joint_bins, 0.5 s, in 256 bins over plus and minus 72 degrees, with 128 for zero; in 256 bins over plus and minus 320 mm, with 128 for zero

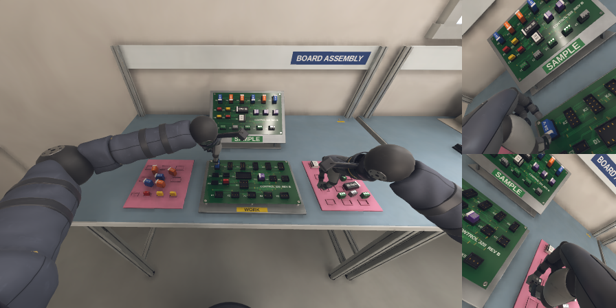R joints 48 57 -44 124 49 -84 46, 506 -235 84, 0 0 -100, 99 11 0, 2, tips 15 33 124, 16 57 126, 7 44 64, -10 40 57, -21 40 52. L joints 77 36 -79 104 45 -85 74, 588 125 73, 0 0 -100, -99 -12 0, 16, tips 15 -24 124, 15 -68 125, 6 -43 69, -10 -41 61, -21 -39 56. Torso joints 661. Base. Camera 133 10 516, 73 10 -67, 13 -99 0

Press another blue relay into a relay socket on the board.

140 93 112 131 111 101 149 0 128 128 128 128 128 128 128 128 128 128 129 128 128 129 128 126 158 134 147 139 139 109 32 128 128 128 128 128 128 128 128 128 128 128 128 128 128 128 128 128 128 128
